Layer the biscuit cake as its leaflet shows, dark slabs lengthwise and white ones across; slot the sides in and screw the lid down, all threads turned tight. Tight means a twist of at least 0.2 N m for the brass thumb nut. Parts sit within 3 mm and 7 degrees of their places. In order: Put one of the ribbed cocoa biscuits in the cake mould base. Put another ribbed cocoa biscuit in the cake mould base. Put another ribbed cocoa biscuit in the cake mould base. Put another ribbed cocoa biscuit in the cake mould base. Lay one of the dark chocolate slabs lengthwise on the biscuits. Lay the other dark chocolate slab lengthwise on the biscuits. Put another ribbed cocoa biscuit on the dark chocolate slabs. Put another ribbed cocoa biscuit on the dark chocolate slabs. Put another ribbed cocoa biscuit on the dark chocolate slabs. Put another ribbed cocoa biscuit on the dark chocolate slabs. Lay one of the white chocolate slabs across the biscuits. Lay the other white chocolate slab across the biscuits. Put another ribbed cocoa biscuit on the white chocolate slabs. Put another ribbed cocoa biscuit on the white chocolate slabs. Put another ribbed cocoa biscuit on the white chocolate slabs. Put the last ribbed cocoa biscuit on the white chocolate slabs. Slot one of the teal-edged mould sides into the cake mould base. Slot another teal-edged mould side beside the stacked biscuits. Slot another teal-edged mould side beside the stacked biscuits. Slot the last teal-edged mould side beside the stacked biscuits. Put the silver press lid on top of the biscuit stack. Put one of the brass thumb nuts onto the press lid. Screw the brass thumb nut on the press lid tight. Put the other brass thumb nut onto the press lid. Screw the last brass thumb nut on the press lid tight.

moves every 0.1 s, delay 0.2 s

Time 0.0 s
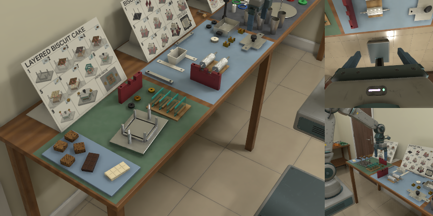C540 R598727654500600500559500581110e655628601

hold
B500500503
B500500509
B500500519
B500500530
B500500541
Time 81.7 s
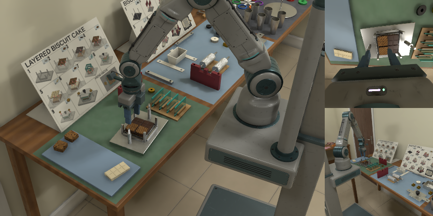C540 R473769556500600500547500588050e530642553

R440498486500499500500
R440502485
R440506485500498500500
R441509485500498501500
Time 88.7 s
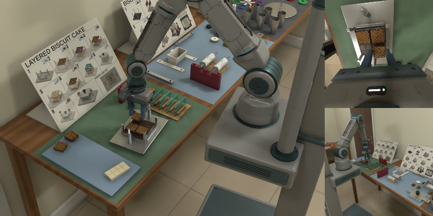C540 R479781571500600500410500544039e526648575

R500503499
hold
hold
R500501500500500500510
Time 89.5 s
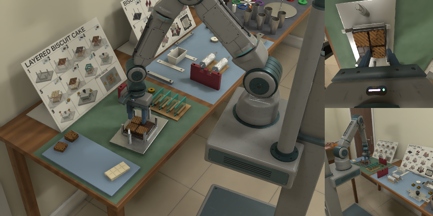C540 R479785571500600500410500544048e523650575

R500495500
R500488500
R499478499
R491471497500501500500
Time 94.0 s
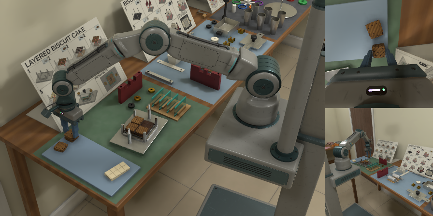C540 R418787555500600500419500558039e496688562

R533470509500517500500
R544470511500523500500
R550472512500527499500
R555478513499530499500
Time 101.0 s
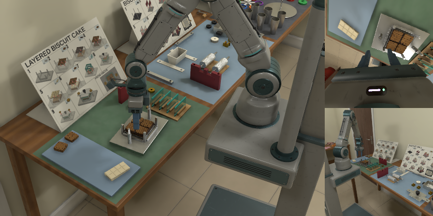C540 R480766546500600491504509600050e534639558

R479523455503470502500
R480527461502474502500
R483527470502480502500
R486524479501485501500
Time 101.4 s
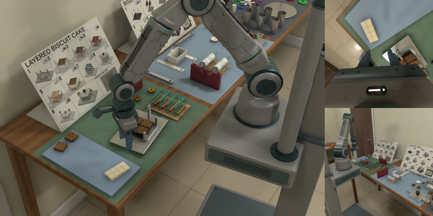C540 R470771523501600498453503588050e523647548

R491519487500491501500
R496515494500496501500
R498509498
R499505499
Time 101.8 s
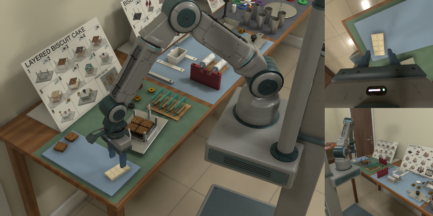C540 R464782513501600500434501575050e514657543

R500502500
hold
R500501500
hold
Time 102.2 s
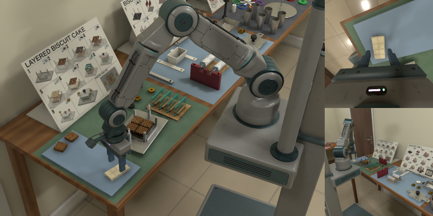C540 R464784512500600500434500575050e513658541

R500500500500499500500
hold
hold
hold
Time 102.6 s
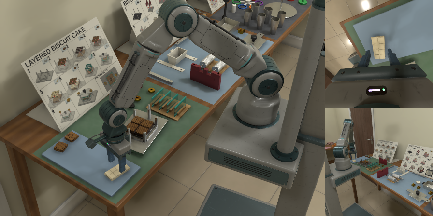C540 R464785512500600500433500574050e513659541

R500504501
R500509501
R500512500
R500512499500499500500
R500509500
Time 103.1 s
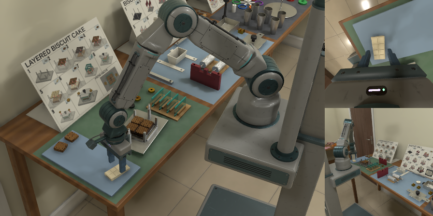C540 R464786512500600500433500574050e512660541

R500506500
hold
hold
hold
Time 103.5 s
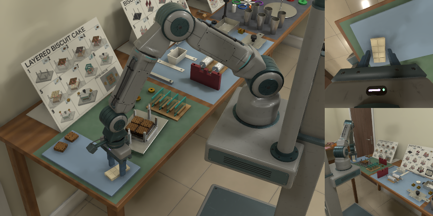C540 R464790512500600500432500574050e510662540

R500500501500500500484
hold
hold
hold
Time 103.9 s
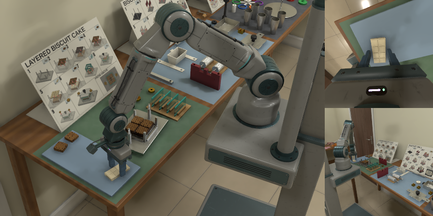C540 R464790512500600500432500574039e510662540

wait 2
R501496500
R501492500
R501483503500502500500
R502476508500505500500
R505469518500512500500
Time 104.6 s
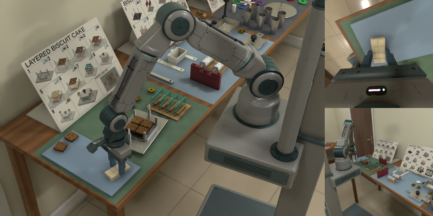C540 R464789512500600500432500574039e511661541

R508466528500519500500
R511466537500526500500
R513468542500529499500
R515474545500532499500
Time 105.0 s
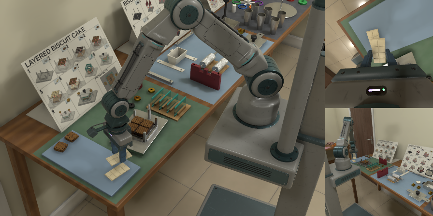C540 R466777519499600500445500584039e518652545

R516480546500533499500
R516488546500533500500
R515495545500533500500
R513505542500531500500
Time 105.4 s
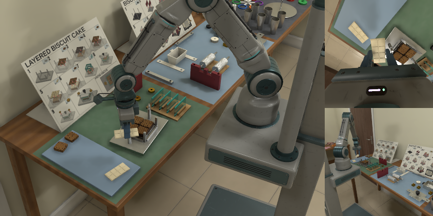C540 R472766537500600500487500599039e529642551

R510512537500528500500
R507519528500521499500
R505522519500515499500
R502520510500508500500
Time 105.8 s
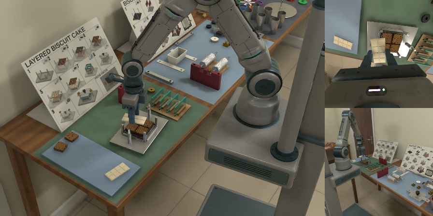C540 R478767554499600500531500595039e533640555

R501516504
R501509501
R500505500
R500502500
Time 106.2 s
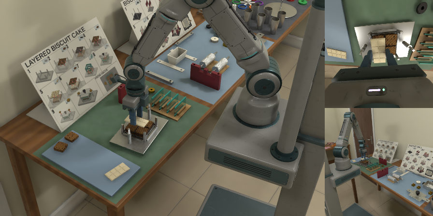C540 R479775559500600500544500590039e528643557

R500502500
R500501500500501500500
hold
hold
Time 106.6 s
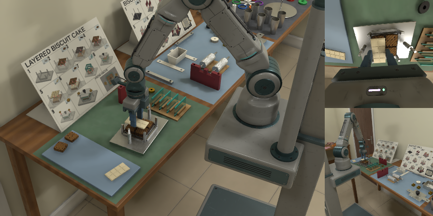C540 R479777559500600500544500590039e527644557

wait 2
R500505500
R500511501500499500500
R500514501
R500513500
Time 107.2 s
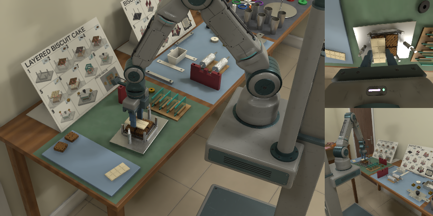C540 R479777559500600500545500590039e526644557

R501510500
R500507500
hold
hold
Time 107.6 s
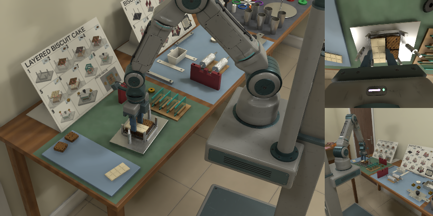C540 R479783560500600500544500590039e523648558

R500502500500500500510
R500501500500500500506
R500501500
hold
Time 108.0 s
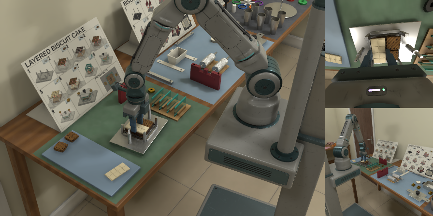C540 R479783560500600500544500590049e522648557

R500499500
R500497500
R500492500
R501482500
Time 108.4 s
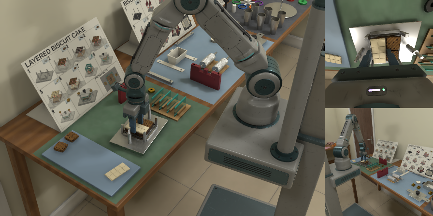C540 R479784560500600500544500590045e522648557

R500473497500501500500
R498470483500504500500
R494473467500507500540
R489482452500510500540
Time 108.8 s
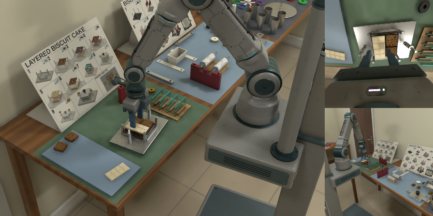C540 R479775559500600500545500589045e527644557

R484492445500513500540
R482502443500514500540
R481509443500514500540
R482517448500512500540
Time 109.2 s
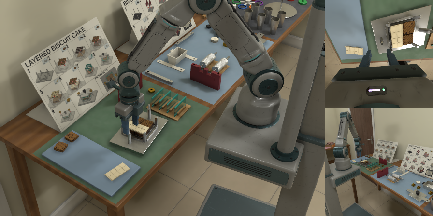C540 R474769539500600500558500581045e530642546

R484523454499511500540
R487527464499508500500
R491526474500506500500
R495522485
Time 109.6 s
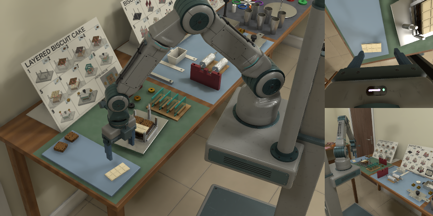C540 R466777518500600500571500570093e523650532

R498516493500502501500
R499509498
R500504499
R500502500
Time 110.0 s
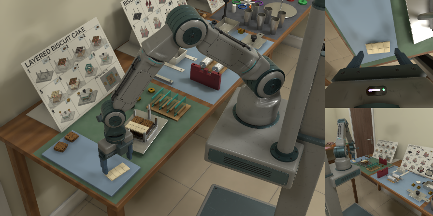C540 R464785513500600500574500567092e518657526

hold
R501501501
hold
R500500500
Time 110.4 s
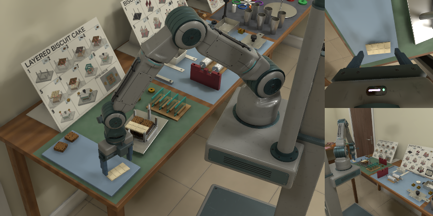C540 R464786512500600500575500567092e517658526

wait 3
R500504500500499500500
R499508499500497500500
R498512499500497500500
R498512500499498500500
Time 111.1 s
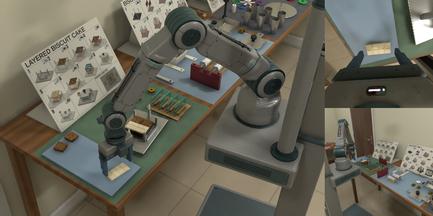C540 R464787512500600500574500567092e517658526

R499510500
R500506500500499500500
hold
hold
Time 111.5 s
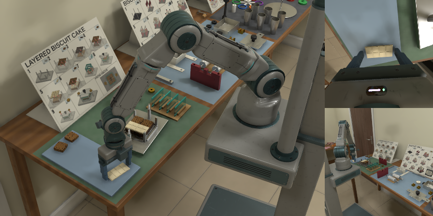C540 R463791512500600500572501569092e514662526

hold
R500500500500500500484
R500500500
hold
hold
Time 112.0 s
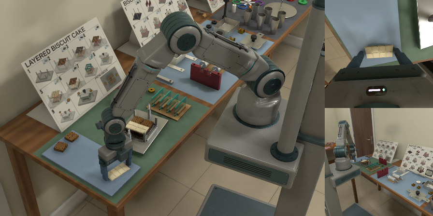C540 R463792512500600500572500570091e514662525

hold
R500500500500500500495
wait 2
R500496500
R500492501500501500500
R502484505500503500500
R505477510500506500500
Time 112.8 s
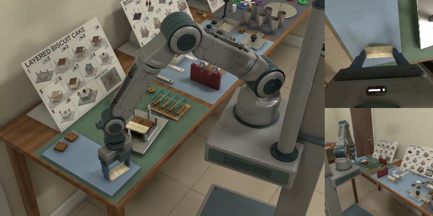C540 R463792512500600500572500570081e514662525

R508470520500514500500
R512468529500522500500
R514466536500528500500
R516466540500531499500
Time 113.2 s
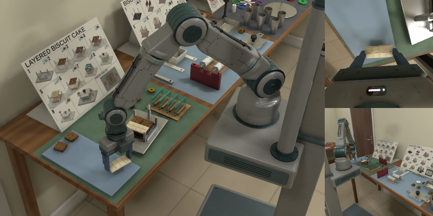C540 R465783516500600500578500562081e519655528

R516469543500534499500
R517475547500535499500
R517485551500534500500
R518496555500532500500
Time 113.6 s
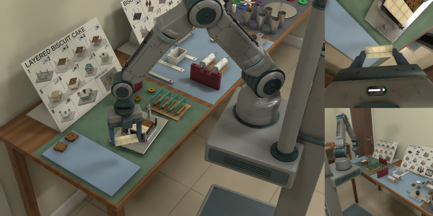C540 R472769532500600500597500523081e530644534

R517507555500529500500
R514514552500525500500
R512519543501519499500
R509519533501513500500
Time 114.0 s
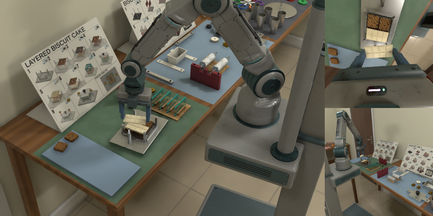C540 R479766554499600499597500477081e534640541

R506517521500507500500
R504513512500504500500
R501509505
R500505501
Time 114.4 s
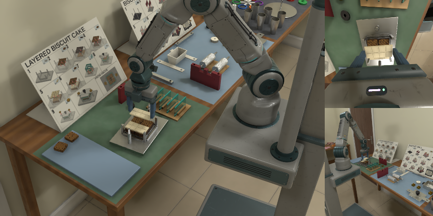C540 R483773567500600500591500458081e529643547

R500502500
R500501500
R500501500
hold
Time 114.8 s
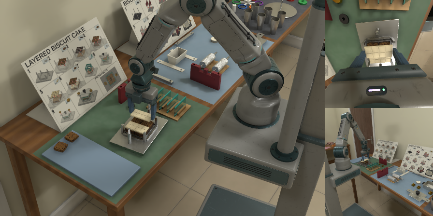C540 R484777569500600500590500456081e527644548

hold
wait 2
R500505500
R500511500
R500514499
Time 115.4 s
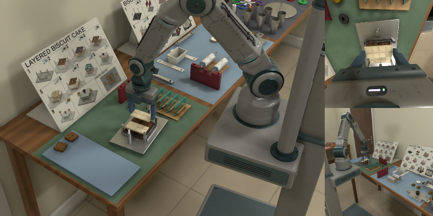C540 R484777569500600500590500456081e527644548

R500513499
R500510499
R499506499
R499503499
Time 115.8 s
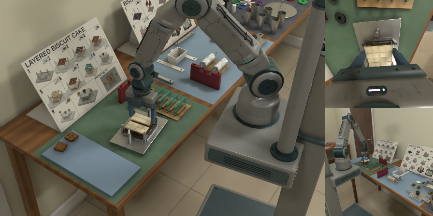C540 R484782569500600500590500456081e523647549

hold
hold
R500501500500499500510
R500501500500499500506
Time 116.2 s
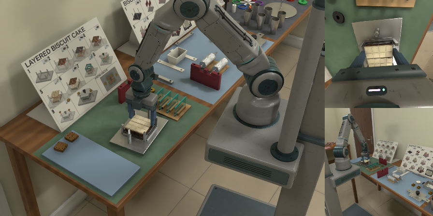C540 R483783569500600500590500456081e522648549

hold
hold
R501498500
R500495500
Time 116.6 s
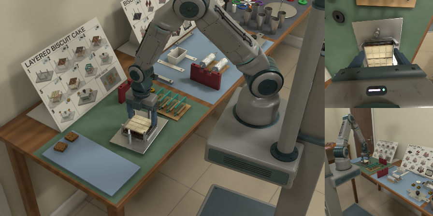C540 R483784569500600500590500456087e522648549

R499488499
R496478499
R486473495500501500500
R471472489
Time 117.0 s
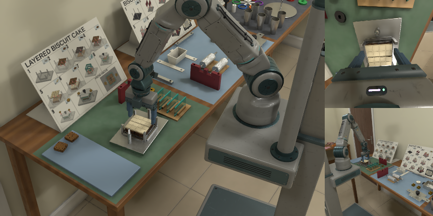C540 R483780569500600500590500457087e523647548

R457476484500500500463
R448480481500499500500
R445486479
R443491478500499500500
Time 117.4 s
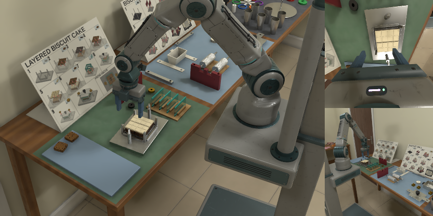C540 R470769564500600500590500456064e526645543

R442496478500498500500
R442501479
R443507479499498501500
R444512478499498501500
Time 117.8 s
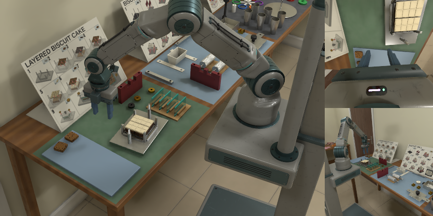C540 R449766556500600500591500458050e517654538

R446517479
R449522479
R457525482500499501500
R466526487
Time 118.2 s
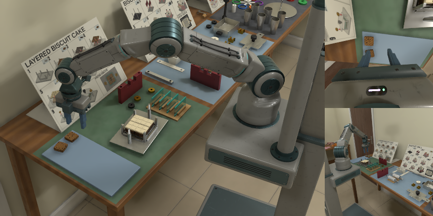C540 R423771547500600500592500460050e504673536

R477523492
R488519495
R495513498
R498507500
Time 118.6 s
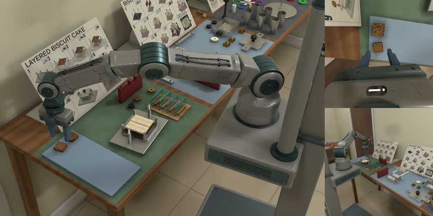C540 R410781542500600500592500461050e495694537

R499503501
R500501500
R501501500
hold
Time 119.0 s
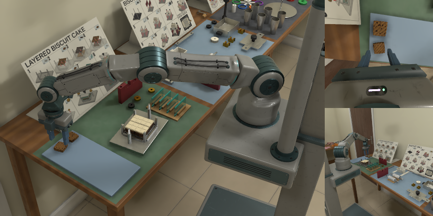C540 R410784541500600500592500461050e494698538

hold
hold
R500504500
R500509500500499500500
R500512500500498500500
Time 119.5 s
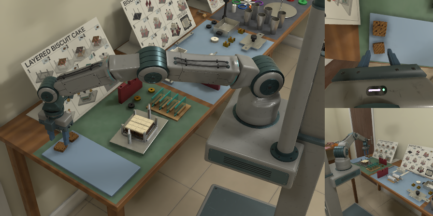C540 R410784541499600500592500461050e494698538

R500512501500498500500
R500510501
R500506500
hold
